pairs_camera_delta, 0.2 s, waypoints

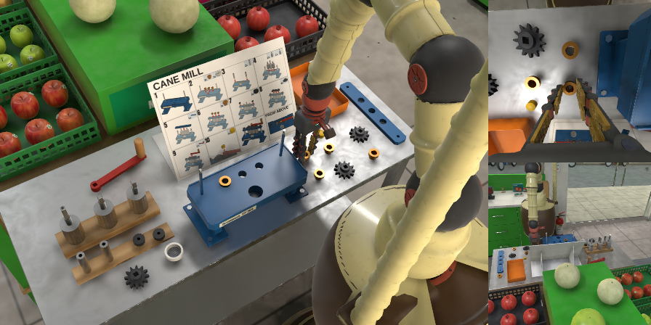R 182 -32 1531, -3 60 80, -85 41 -34, 30. Base. Camera 1233, 3 -60 -80

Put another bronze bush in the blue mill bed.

position x=+0 y=-10 z=-13 rotation rx=+0.3 ry=+0.2 rz=+0.3 grip=-30 | base forward=+0 left=+0 turn_left=+0.0
